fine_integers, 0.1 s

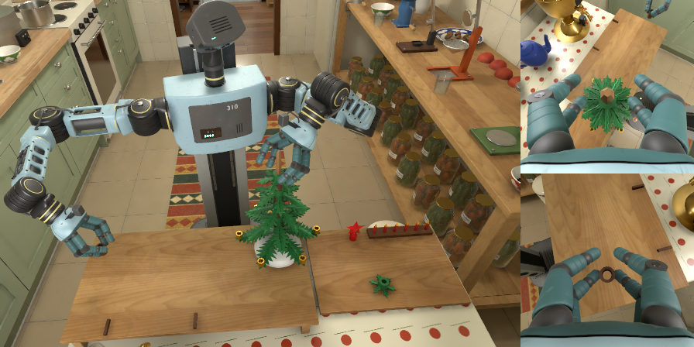R 424 -390 182, 30 60 -75, 90 -44 0, 16, tips 19 -16 131, 19 16 131, -19 17 131, -19 -17 131. L 479 71 380, 23 -64 -74, -94 -33 -1, 71, tips 19 44 131, 19 -43 131, -19 -39 131, -19 40 131. Base. Camera 1089 -117 948, -72 18 -67, 26 97 -2
42388,-38963,18191,-22330,-13907,-8533,1608,1858,-1596,13101,1857,1631,13097,-1857,1681,13105,-1857,-1743,13104,47925,7062,37997,21096,-15050,8296,7084,1857,4386,13125,1857,-4318,13107,-1857,-3929,13062,-1857,3961,13053,0,0,0

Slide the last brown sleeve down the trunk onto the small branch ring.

43060,-32958,23374,-22272,-13896,-8562,1627,1858,-1594,13145,1857,1651,13177,-1857,1084,12914,-1857,-1093,12909,47319,9426,39452,21095,-15041,8307,7261,1857,4442,13121,1857,-4420,13088,-1857,-4378,13082,-1857,4457,13137,-19,-11,-2
